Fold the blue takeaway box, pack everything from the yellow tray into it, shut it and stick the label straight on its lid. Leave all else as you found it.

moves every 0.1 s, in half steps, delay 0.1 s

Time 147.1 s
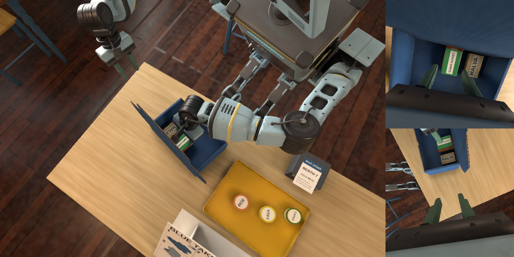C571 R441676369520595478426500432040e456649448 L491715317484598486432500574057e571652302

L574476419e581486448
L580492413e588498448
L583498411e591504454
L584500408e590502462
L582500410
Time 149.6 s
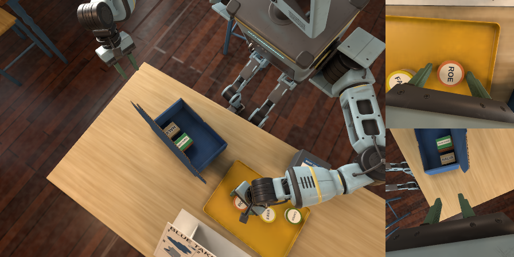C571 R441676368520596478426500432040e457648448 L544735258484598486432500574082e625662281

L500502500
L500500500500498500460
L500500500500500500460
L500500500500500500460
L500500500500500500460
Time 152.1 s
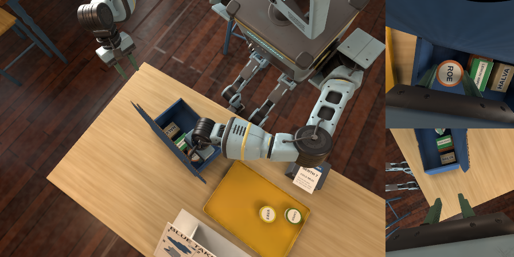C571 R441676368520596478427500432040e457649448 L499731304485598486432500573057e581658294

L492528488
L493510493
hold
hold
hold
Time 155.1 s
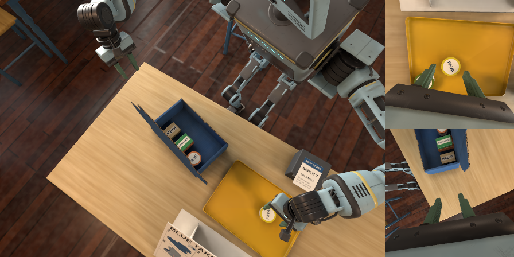C571 R441676369520596478426500432040e457649448 L569721247485598486432500574066e649659284

hold
L495530503500498500516
L492560505
L493566504
L497552499
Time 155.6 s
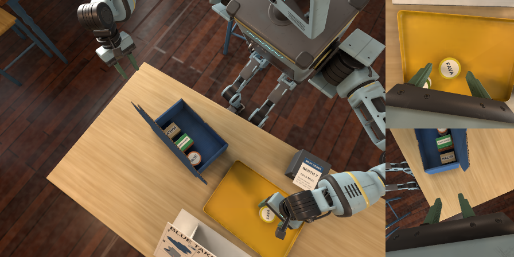C571 R441676369520596478426500432040e457649448 L568729248485598486432500573082e647661284

L499534498
L500520500
hold
L500504500
hold
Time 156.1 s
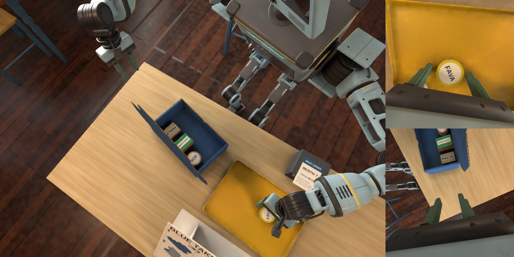C571 R441676368520596478427500432040e457649448 L568735248485598486432500573082e646664283

L500500500
L500498500500500500460
L500500500500500500460
L500500500500500500460
L500500500500500500460
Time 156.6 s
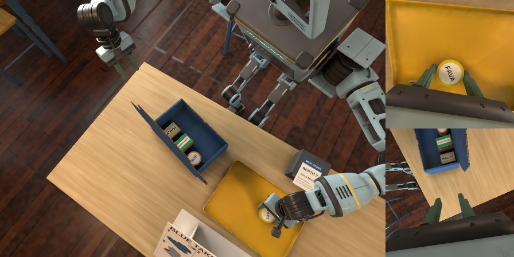C571 R441676368520596478427500432040e457649448 L568736248485598486432500573058e646664283

L500500500500500500490
L500500500500500500490
L500500500500500500490
hold
L498490501e497490499
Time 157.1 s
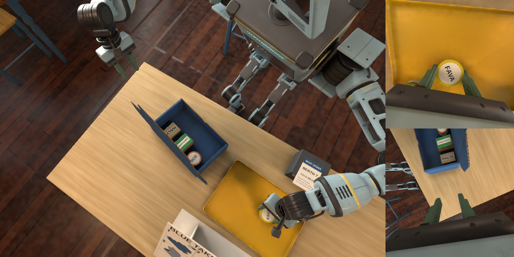C571 R441676368520596478427500432040e457649448 L568736248485598486432500573057e646664283

L499442503e506474501
L492396510
L465400541
L433432574
L413462591e441474490
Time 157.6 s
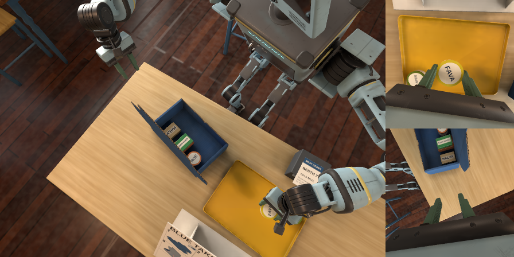C571 R442676369520596478427500432040e457648448 L563718254485598486432500573057e646658284

L407478600e428470491
L406484602e420472494
L408484601e411476498
L406484602e402478503
L408488604e399480510
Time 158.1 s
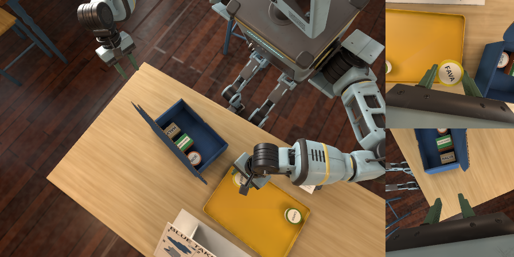C571 R441676368520596478427500432040e457648448 L539712281485598485432500573057e626651282

L406492605e395482517
L408500601e389488526
L408508601e388494533
L418522595e396502538
L450566567e431528523
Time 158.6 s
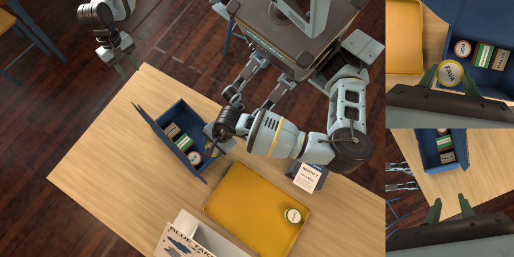C571 R441676368520596478427500432040e457648448 L514712308485598485432501573057e597647288

L490606533e469550503
L508606509e491550494
L508580497e495542496
L500546493e496528498
L494520490e496512500
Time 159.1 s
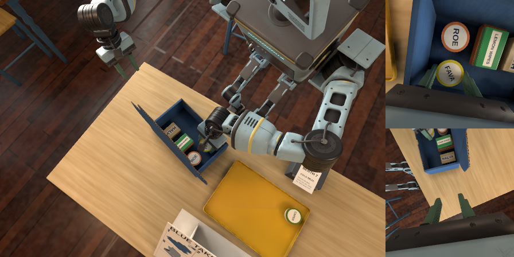C571 R441676368520596478427500432040e457649448 L512734315485598486432500573057e586657291

L491510489e498504501
L490502488
L493502493
L499504498
hold
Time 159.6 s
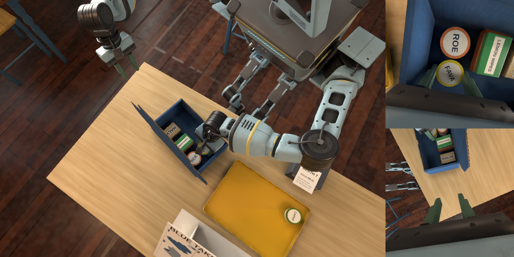C571 R441676368520596478427500432040e457648448 L509736313485598485432500573057e585659291

hold
L500500500500500500510
L500500500500500500509
hold
hold
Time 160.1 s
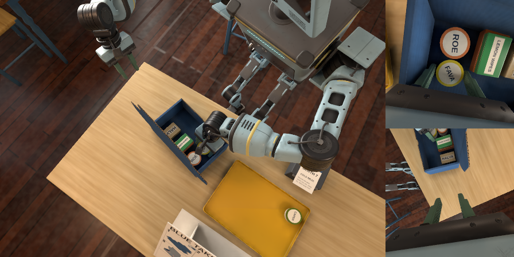C571 R441676368520596478426500432040e457648448 L509736313485598486432500573066e585659291

L500492500
L500442500
L503392498
L524382482e544436491
L550404463502500499500e563448483
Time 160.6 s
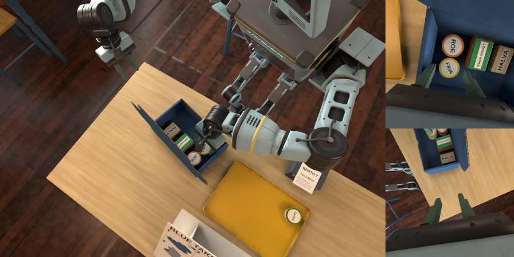C571 R441676368520596478427500432040e457648448 L510721312484598485432500573066e587653291

L579442438e593474471
L599478420e616496466
L609500414e624512471
L610500416e623516481
L610502416e622520491
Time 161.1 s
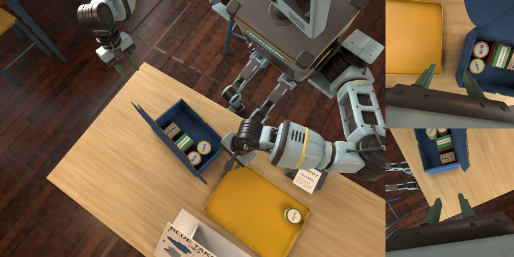C571 R441676368520596478427500432040e457648448 L534710293484598486432499573066e613648284

L610504413e619522500
L610506416e612524509
L608506417e605526516
L610506416e599530522
L609504414497500499500e591528527
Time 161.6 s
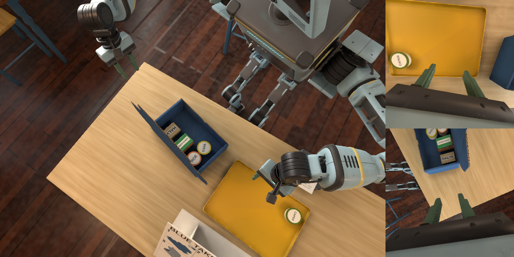C571 R441676368520596478426500432040e457648448 L563711270485598487432499573066e645654284

L609504414e580526529
L606508418
L596528427
L578548441
L544534465
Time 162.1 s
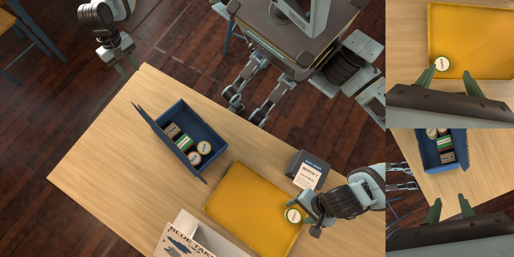C571 R441676368520596478426500432040e457648448 L590716249484598486432499573066e666662291

hold
L500500500
hold
L498506501500500500516
L494530499
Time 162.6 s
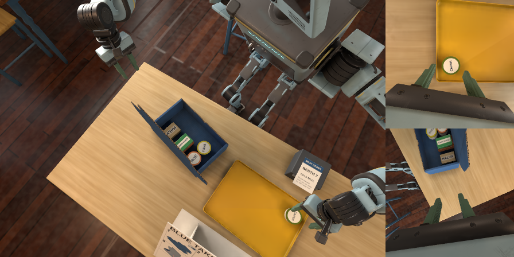C571 R441676369520596478426500432040e457648448 L594719246485598486432500573067e668663293

L491556496
L493560497
L497552499
L500534500
L500520500
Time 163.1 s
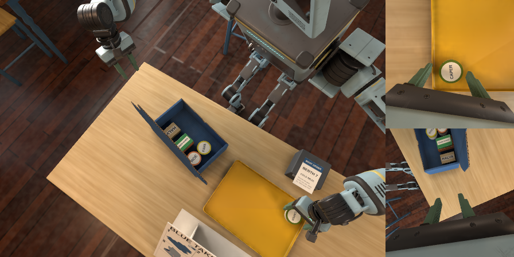C571 R441676368520596478427500432040e457648448 L592732246485598486432500573082e666665292

L500510500
hold
hold
hold
L497500502500500500460
